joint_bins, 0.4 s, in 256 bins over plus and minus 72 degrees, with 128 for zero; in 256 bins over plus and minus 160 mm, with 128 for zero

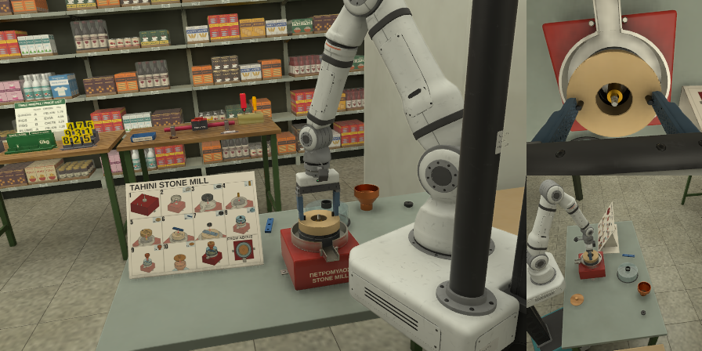R joints -11 24 134 0 22 -148, 423 69 175, 0 0 -100, 38 93 0, 90. Torso joints 589. Base. Camera -403 692 648, 83 -46 -32, -50 -86 -8

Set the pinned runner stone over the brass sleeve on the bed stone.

128 130 128 128 126 128 185 128 128 128 128
